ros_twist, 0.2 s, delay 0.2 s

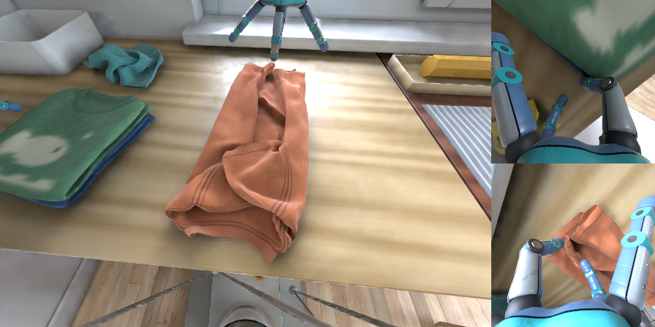R 563 -65 65, 0 0 -100, -98 21 0, 39, tips 0 -26 123, 96 0 109, 0 26 124, -96 0 108. L 303 422 33, -1 0 -100, -29 -96 0, 29, tips 0 21 123, 96 0 109, 0 -21 123, -93 0 111. Base. Head 0 56. Camera 148 0 239, 56 0 -83, 0 -100 0

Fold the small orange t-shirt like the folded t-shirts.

right_twist: {linear: {x: -0.018, y: 0.006, z: -0.032}, angular: {x: 0.00, y: 0.00, z: 0.00}}
right_gripper: {position: 0.039}
right_thumb: {thumb_x: 0.000, thumb_y: 0.000, thumb_z: 0.000}
right_index: {index_x: 0.000, index_y: 0.000, index_z: 0.000}
right_middle: {middle_x: 0.000, middle_y: 0.000, middle_z: 0.000}
right_ring: {ring_x: 0.000, ring_y: 0.000, ring_z: 0.000}
left_twist: {linear: {x: 0.034, y: 0.019, z: 0.085}, angular: {x: 0.00, y: 0.00, z: 0.25}}
left_gripper: {position: 0.031}
left_thumb: {thumb_x: 0.000, thumb_y: 0.000, thumb_z: 0.000}
left_index: {index_x: 0.000, index_y: 0.000, index_z: 0.000}
left_middle: {middle_x: 0.000, middle_y: 0.000, middle_z: 0.000}
left_ring: {ring_x: 0.000, ring_y: 0.000, ring_z: 0.000}
cmd_vel: {linear: {x: 0.000, y: 0.000}, angular: {z: 0.00}}
head: {pan: 0.00, tilt: 0.00}
